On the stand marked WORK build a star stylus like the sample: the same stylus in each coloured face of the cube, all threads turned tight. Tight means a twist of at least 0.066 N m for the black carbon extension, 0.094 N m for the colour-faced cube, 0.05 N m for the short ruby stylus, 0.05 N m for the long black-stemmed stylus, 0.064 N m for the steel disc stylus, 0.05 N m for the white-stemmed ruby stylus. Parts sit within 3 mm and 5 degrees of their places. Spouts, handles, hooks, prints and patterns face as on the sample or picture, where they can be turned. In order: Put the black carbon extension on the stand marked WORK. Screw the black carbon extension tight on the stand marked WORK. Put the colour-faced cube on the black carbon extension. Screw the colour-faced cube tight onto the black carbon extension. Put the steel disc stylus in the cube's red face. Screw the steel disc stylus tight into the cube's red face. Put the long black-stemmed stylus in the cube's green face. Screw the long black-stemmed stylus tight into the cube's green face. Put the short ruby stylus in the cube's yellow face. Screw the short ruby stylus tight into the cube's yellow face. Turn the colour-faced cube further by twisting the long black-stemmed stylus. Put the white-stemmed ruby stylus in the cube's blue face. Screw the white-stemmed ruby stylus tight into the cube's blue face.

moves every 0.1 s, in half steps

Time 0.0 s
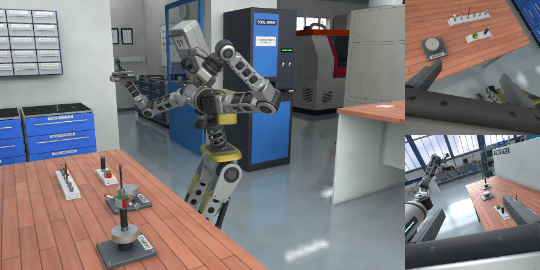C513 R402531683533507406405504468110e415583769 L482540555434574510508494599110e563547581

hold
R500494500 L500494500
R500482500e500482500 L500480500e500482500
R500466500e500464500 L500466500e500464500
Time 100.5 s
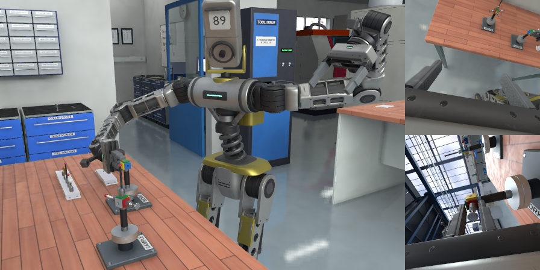C513 R434588516560500420492600494024e408567629 L581524474439574473453494588110e635531539

R500500500435500588500e508520504
R500500500434500586500
R502500499433500587500
R502500499434500589500
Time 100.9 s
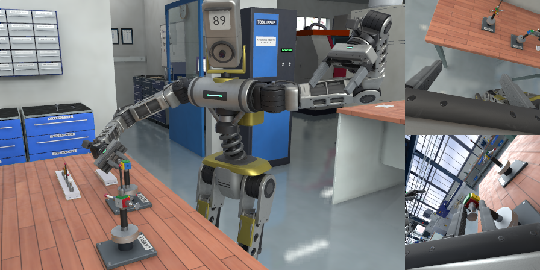C513 R434588516560499420436559451024e411572630 L581524474439574473453494588110e635531539

R500500500435500588500
R500500500437500584500e510518503
R500500500452500566500
R501500502469500543486
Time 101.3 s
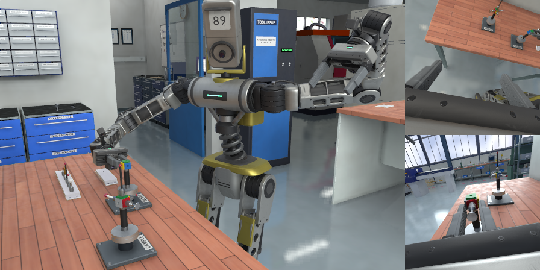C513 R434588516560500420421488441024e413577631 L581524474439574473453494588110e635531539

R501500502484500522500
hold
hold
hold
hold
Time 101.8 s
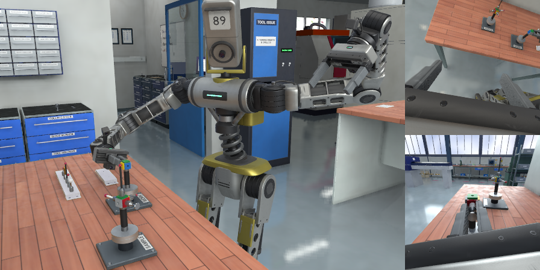C513 R434588516560500420422476442015e414577631 L581524474439574473453494588110e635531539

R500500500529500461500
R500500500557500423500
R500500500567500408500
R500500500567500408500
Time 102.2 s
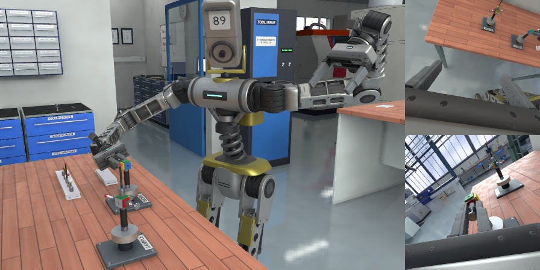C513 R434588516560500420428543446015e412574631 L581524474439574473453494588110e635531539

R500500500568500410500
R500500500569500409500e485468494
R500500500568500407500
R500500500567500408500
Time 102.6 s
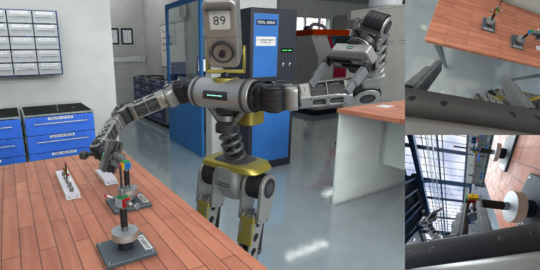C513 R434588516560500420480597485015e409568630 L581524474439574473453494588110e635531539

R500500500568500410500
R500500500567500408500e488470491
R500500500567500408500
R500500500568498410500
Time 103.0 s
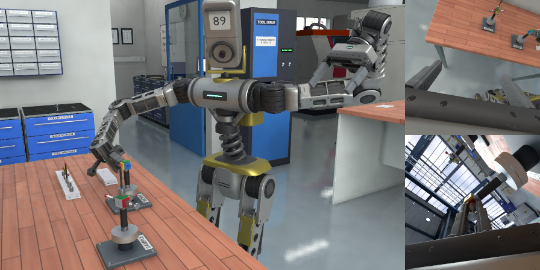C513 R435588516560500420547581535015e407562628 L581524474438574473453494588110e635531539

R500500500567500408500
R500500500567500408500
R500500500568500410500
R500500500568500410500e494470485
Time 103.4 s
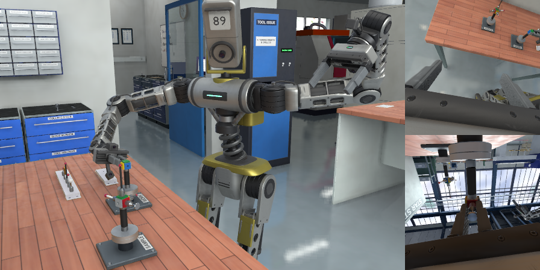C513 R435587516560500420580508559015e405557626 L581524474439574473453493588110e635531539

R500500500568500407500
R500500500567500408500
R500500500567500408500
R500500500568498410500
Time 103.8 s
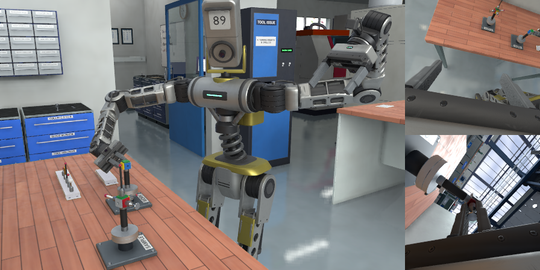C513 R435587516560500420556429542015e404552623 L581524474439574473453494588110e635531539

R500500500568498410500
R498500501568500407500e498472484
R498500501568500407500
R500500500568500410500
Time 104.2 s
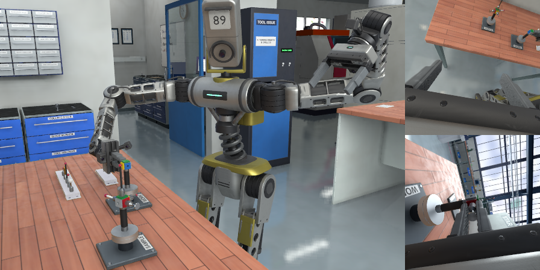C513 R435587516560500420493400495015e404546619 L581524474439574473453493588110e635531539

R500500500568500410500
R498500501563500414500e501474484
R498500501540500446500
R500500500516500481500
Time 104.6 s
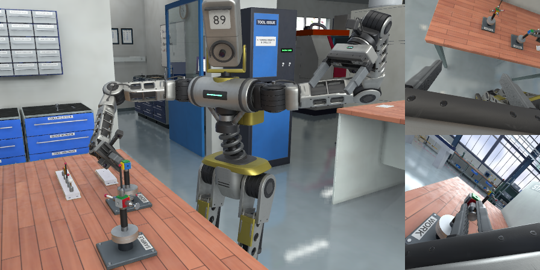C513 R435588516560500420448423462015e404542616 L581524474439574473453493588110e635531539

hold
hold
R501500502499500498520
hold
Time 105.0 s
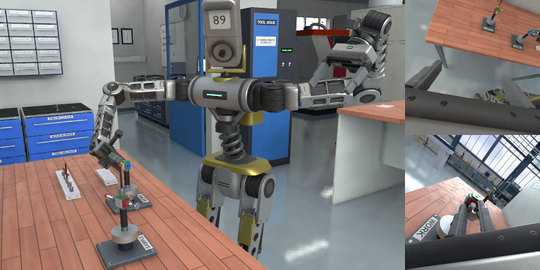C513 R435588516560499420448424462034e404542616 L581524474439574473453494588110e635531539

hold
hold
R498500501500500503500
R495500506493500510500
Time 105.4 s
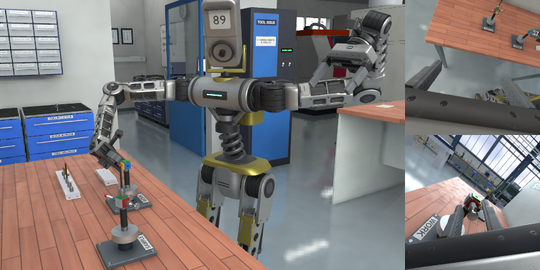C513 R434588517560500420449423462035e404542616 L581524474439574473453494588110e635531539

R488500514484500522500
R479500525469500543500
R473500535456500562500
R471502539453498575500e498510548
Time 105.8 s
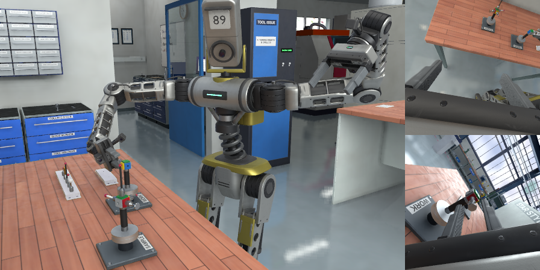C513 R430588523560501420482403486035e404543622 L581524474438574473453494588110e635531539

R467502537457496584497e500502550
R464502532459492590500
R463500527462488593500
R462500523466484592500
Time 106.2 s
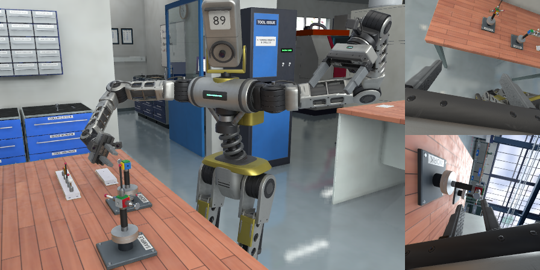C513 R421588530559518421549414517032e404542632 L581524474438574473453494588110e635531539

R461498521468478591500
R460500520469474593500
R461502519471468591500
R461502519472462590500
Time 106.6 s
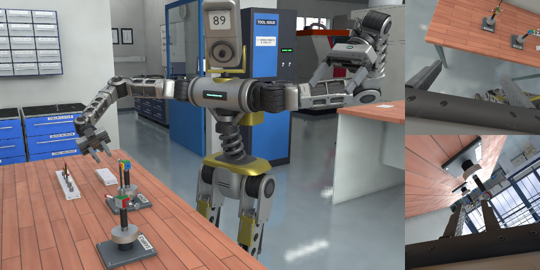C513 R413588534555540427583472547032e404537636 L581524474438574473453494588110e635531539

R461500519475458588500e502472499
R463500520477452587500
R461500519481446586500
R460502520483440582500
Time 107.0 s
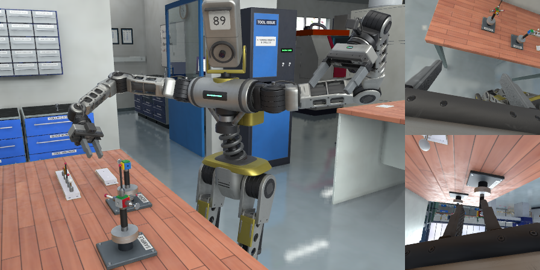C513 R404588538547563438557532576032e405532636 L581524474439574473453494588110e635531539

R460500520486436578500
R459500518488432574500
R459498518491426572500
R458500521496422568500e502476476
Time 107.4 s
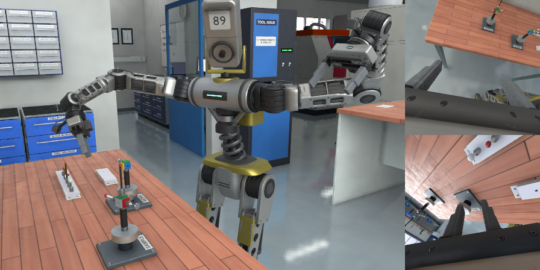C513 R395588543535582454485553584032e405528633 L581524474439574473453494588110e635531539

R458498521498418564500
R457498522500414557500
R455498521504412552500
R454500522507410547500
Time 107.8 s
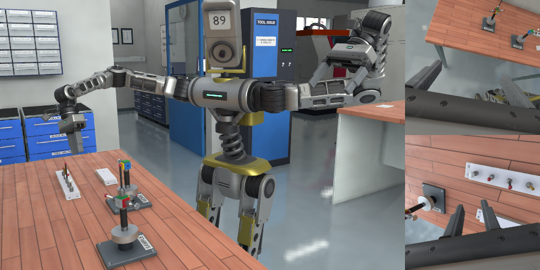C513 R385587547520594474419531550032e405525627 L581524474439574473453494588110e635531539

R452500523509408543500
R451504524512406536500e502492466
R451508521515406531500e504494465
R457518519516410525500e503500468
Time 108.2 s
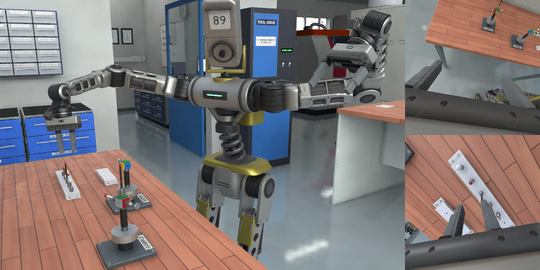C513 R374588552506600493401504485032e406524620 L581524474439574473453494588110e635531539

R469530515514418519500
R482532509510444510500
R494528502504472505500
R500516500500488500500
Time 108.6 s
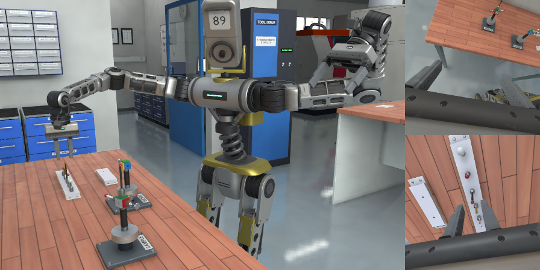C513 R371595554500600500413500451032e406526616 L581524474439574473453494588110e635531539

hold
R500500500500500500500
hold
R500502500
R500510500
R500524500
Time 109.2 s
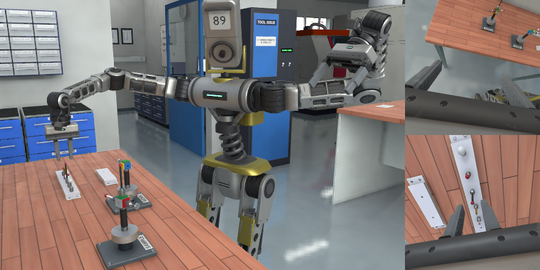C513 R371596554500600500413500450032e406527616 L581524474438574473453494588110e635531539

R500546500
R499564498
R499572498
R502570499
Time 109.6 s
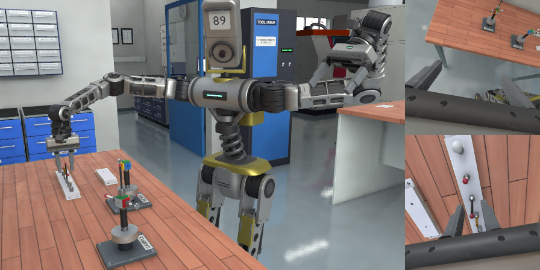C513 R371609554500600500413500450032e405533614 L581524474439574473453494588110e635531539

R502552499
R500532500498500501492
R500516500
R500506500500500500477
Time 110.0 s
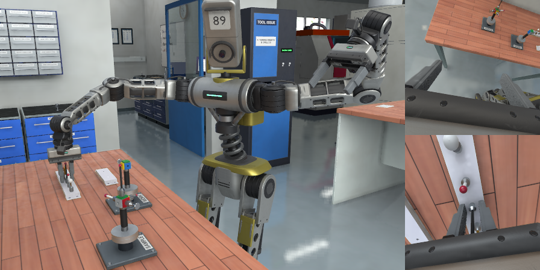C513 R371617554500600499413500450024e405537612 L581524474439574473453494588110e635531539

hold
R500500500
hold
R500498500500500500497
R500484500500496500500
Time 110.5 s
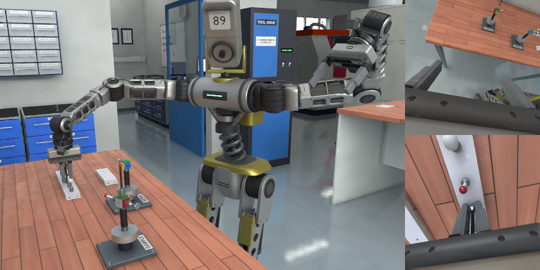C513 R371617554500600500414500450012e405537612 L581524474439574473453494588110e635531539

R502466499498490501500
R513440488492470509500
R529420476486446518500
R543414463480432530500e503448558
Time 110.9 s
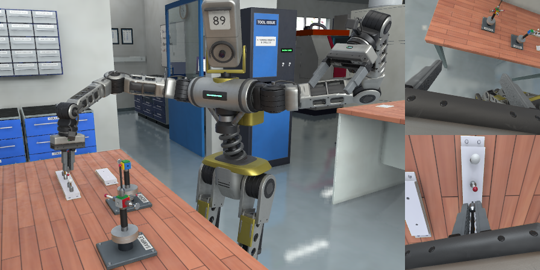C513 R375602550491599490433487427012e405530619 L581524474439574473453494588110e635531539

R553420454474426539500e506454558
R564424445479418545500
R574430442488412548500
R582436439503412545500
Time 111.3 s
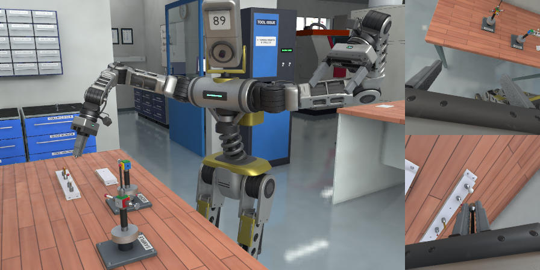C513 R390586538472590465498463407012e406522628 L581524474439574473453494588110e635531539

R586444441519412539500
R590450443528412531500e519452439
R592458447537414523500
R596464449546414511500
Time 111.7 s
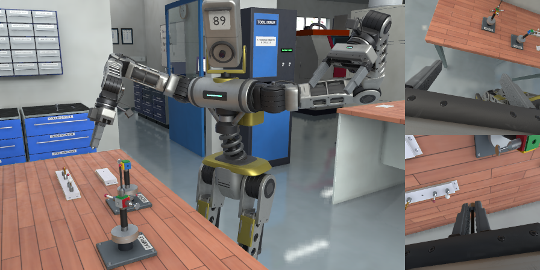C513 R410575526475592469564491423012e410512615 L581524474439574473453494588110e635531539

R599470449552414496500
R600476451552418486500
R595482454544424482500
R579496462530440483500
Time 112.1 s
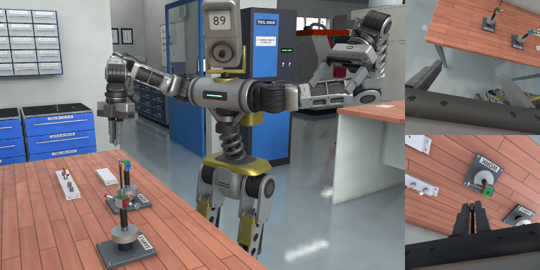C513 R432570515496600495596502472012e419511591 L581524474439574473453494588110e635531539

R556512471516458488500
R528522484506474495500
R508526494502486499500
R499518498498494501500
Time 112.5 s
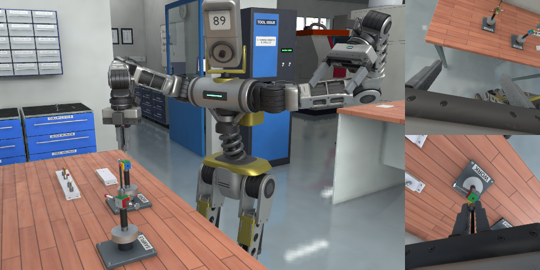C513 R437575512500600500599500490012e423515583 L581524474439574473453494588110e635531539

R500508500498498501500
hold
hold
R500506500500496500500
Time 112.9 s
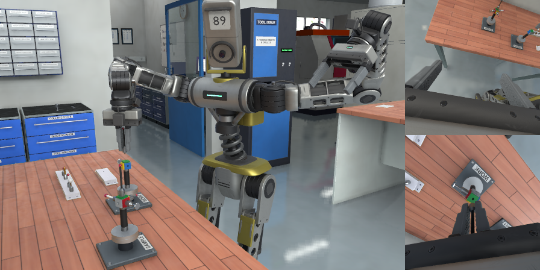C513 R437576512500600500600500491012e423516583 L581524474439574473453494588110e635531539

R500516500500492500500
R501522502500490500500
R502524503500490500500
R501520502500494500500
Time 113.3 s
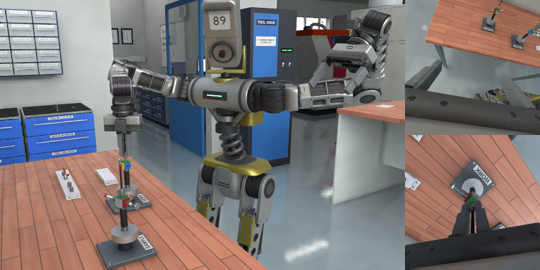C513 R438580513500600500600500498012e422518583 L581524474439574473453494588110e635531539

R500512500
R500508500e502498499
R500508500500508500500e502496499
R500506500500548500500e503494498
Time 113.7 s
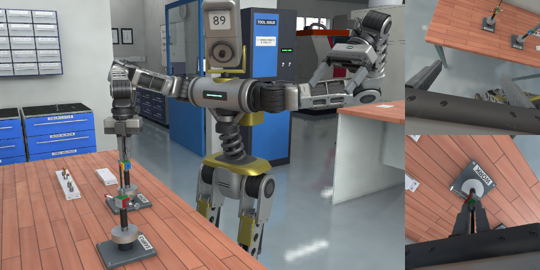C513 R438582513500600500600500491012e422518583 L581524474439574473453493588110e635531539

R500502500500592500500
R500502500500612500500
R502502499500616500500e510482497
R502502499500616500500
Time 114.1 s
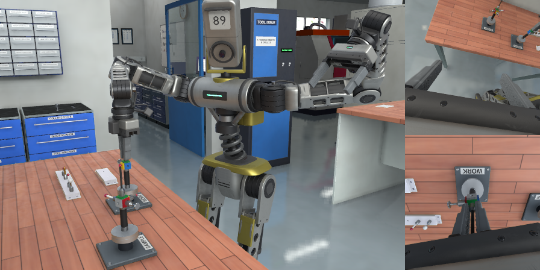C513 R438582513500600500559500420012e423515582 L581524474439574473453494588110e635531539

R502502499500616500500
R502502499499616498500e512480499
R502502499499616498500
R502502499500616500500
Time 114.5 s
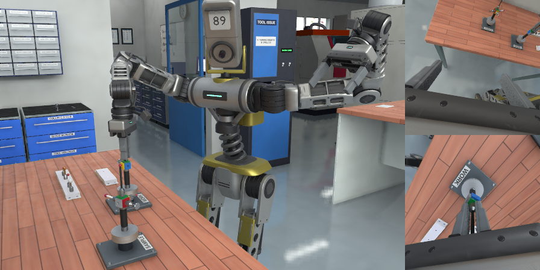C513 R438582512500600500475500403012e426511582 L581524474439574473453494588110e635531539

R500502497500616500500
R499502498500616500500e516478495
R499502498500616500500
R499502498500614500500e506494498
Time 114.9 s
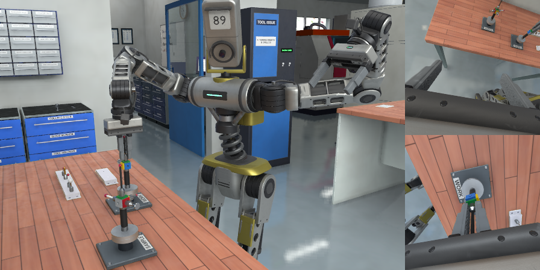C513 R438582512500600500409500458012e429507581 L581524474438574473453493588110e635531539

R499502498498614501500
R499502498498616501500e500500500
R499502498500616500500e496504501
R499502498500616500500e500500503
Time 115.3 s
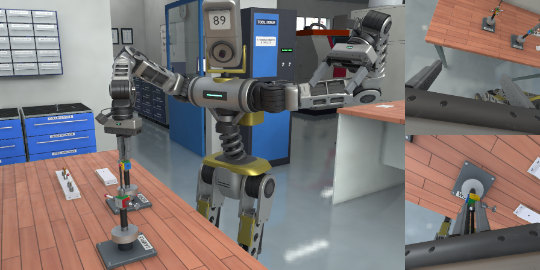C513 R438582512500600500410500543012e429507581 L581524474439574473453494588110e635531539

R499502498500616500500e498502501
R497502500498616501500
R497502500498616501500e498500501
R498502501500616500500e496506501
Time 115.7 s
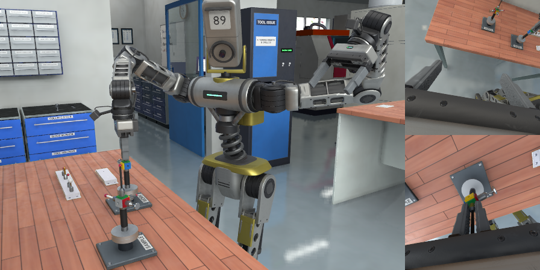C513 R438582512500600500477500597012e429506581 L581524474438574473453494588110e635531539

R498502501500616500500e498502501
R498502501500616500500e498502501
R500502500500614500500
R500502500500614500500
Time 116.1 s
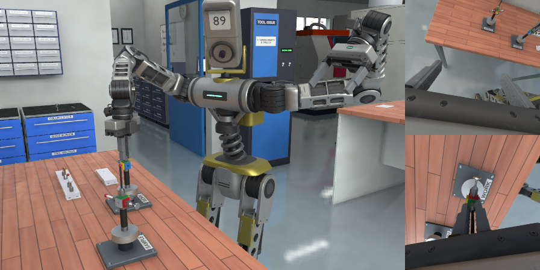C513 R438582513500600500560500580012e430506581 L581524474438574473453494588110e635531539

R500502500500608500500
R500502500500568500500
hold
hold
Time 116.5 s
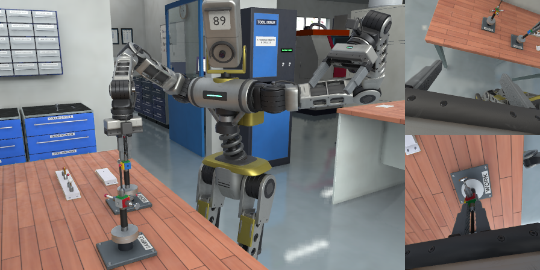C513 R438582513500600500587500549012e432503581 L581524474439574473453494588110e635531539

R498500501500500500500
hold
R500502500500500500509
hold
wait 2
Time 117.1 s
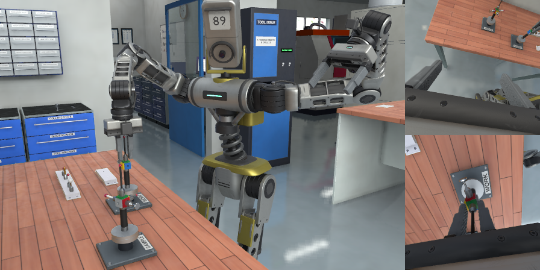C513 R437583513500600500587500549021e432503581 L581524474439574473453494588110e635531539

R500498500500492500500
R500498500500452500500
R500500500500412500500
R500500500500396500500
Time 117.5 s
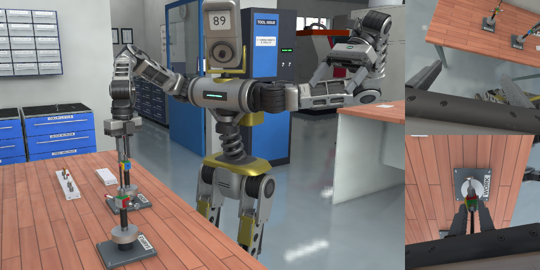C513 R438582513500600500565500576021e430505581 L581524474438574473453494588110e635531539

R500500500500392500500
R500500500500390500500
R500500500500392500500
R499500498500392500500
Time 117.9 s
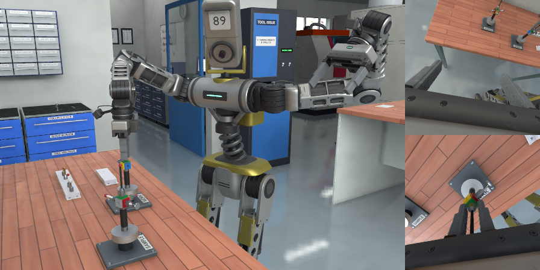C513 R438582513500600500488500599021e426510582 L581524474438574473453494588110e635531539

R499500498500392500500
R500500500500392500500
R500500500500390500500
R500500500500390500500
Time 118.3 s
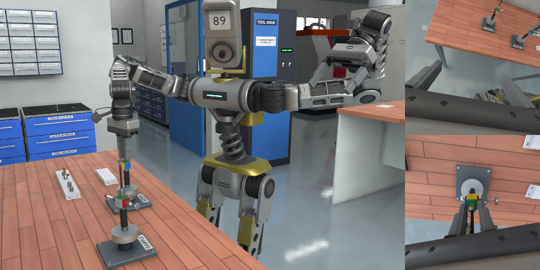C513 R437582513500600500418500558021e424515582 L581524474438574473453494588110e635531539

R500500500500392500500
R501500502500392500500e494510502
R502500499500390500500
R502500499500390500500
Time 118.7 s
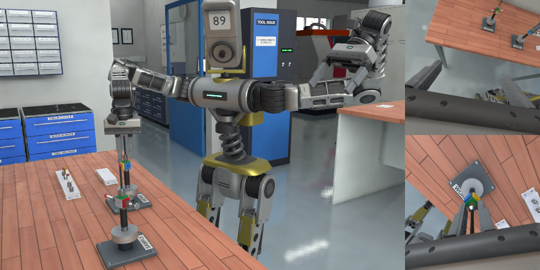C513 R438582512500600500402500478021e422518582 L581524474438574473453494588110e635531539

R500502500500392500500
R500500500500392500500
R500500500500392500500e497508500
R499500498500392500500
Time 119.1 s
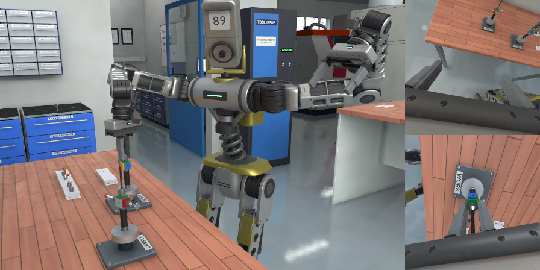C513 R438582512500600500450500413021e421521583 L581524474439574473453494588110e635531539

R500500500500396500500
R500500500500418500500
R500500500500446500488
R500500500500474500500
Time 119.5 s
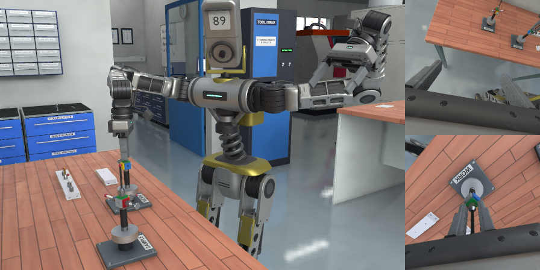C513 R438582512500600499510499400018e420523583 L581524474439574473453494588110e635531539

R500500500500492500500
hold
hold
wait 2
R500500500500548500500
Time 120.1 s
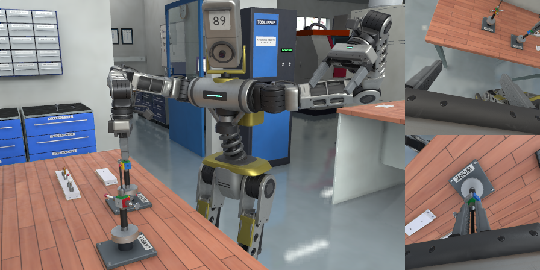C513 R438582512500600499513499401012e420523583 L581524474439574473453494588110e635531539

R500500500500596500500
R500500500500610500500e506482498
R500500500500610500500
R500500500500612500500
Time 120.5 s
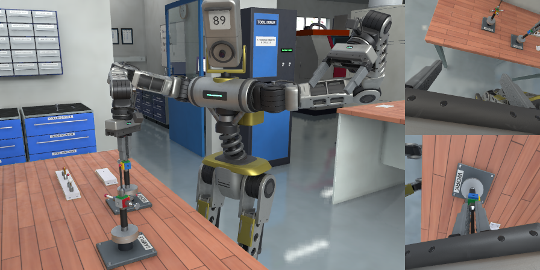C513 R438582512500600500440500420012e421520582 L581524474439574473453493588110e635531539

R500500500500612500500
R500500500500612500500
R500500500499612498500e507482500
R500500500499612498500
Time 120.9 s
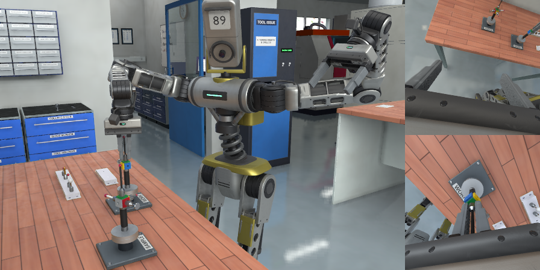C513 R438582512500600500400500493012e422517582 L581524474439574473453494588110e635531539

R500500500500612500500
R500500500500612500500
R500500500500612500500
R500500500500612500500
